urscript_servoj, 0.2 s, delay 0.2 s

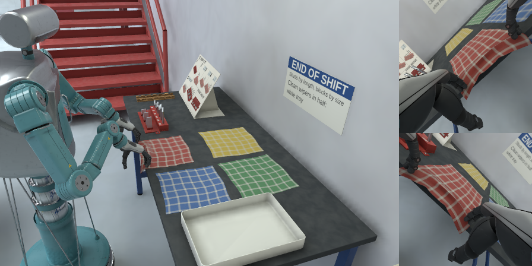R joints 23 25 -53 121 1 -91 57, 394 -101 19, -4 0 -100, 100 0 -4, 77, tips 15 2 125, 21 93 126, 4 94 125. L joints 23 28 -54 123 1 -91 59, 387 109 18, -4 0 -100, -100 0 4, 76, tips 15 -2 125, 21 -92 125, 4 -94 126. Torso joints 336. Base. Camera 274 -1276 834, 29 82 -49, 95 -32 2
servoj([0.4093, 0.4427, -0.9197, 2.1166, 0.0142, -1.5897, 0.9872]) # right
rq_move(51) # right
set_thumb([0.015, 0.002, 0.125]) # right
set_index([0.021, 0.093, 0.126]) # right
set_middle([0.004, 0.094, 0.125]) # right
servoj([0.4074, 0.4902, -0.9407, 2.1491, 0.0241, -1.5804, 1.0229]) # left
rq_move(53) # left
set_thumb([0.015, -0.002, 0.125]) # left
set_index([0.021, -0.092, 0.125]) # left
set_middle([0.004, -0.094, 0.126]) # left
set_torso([0.336])
set_base([0.000, 0.000, 0.0000])

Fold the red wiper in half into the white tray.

servoj([0.3399, 0.4767, -0.9832, 2.1407, -0.2120, -1.4677, 1.0608]) # right
rq_move(89) # right
set_thumb([0.015, 0.009, 0.125]) # right
set_index([0.021, 0.088, 0.126]) # right
set_middle([0.004, 0.089, 0.125]) # right
servoj([0.3368, 0.5257, -0.9985, 2.1718, -0.2070, -1.4550, 1.0982]) # left
rq_move(82) # left
set_thumb([0.015, -0.006, 0.125]) # left
set_index([0.021, -0.088, 0.126]) # left
set_middle([0.004, -0.091, 0.126]) # left
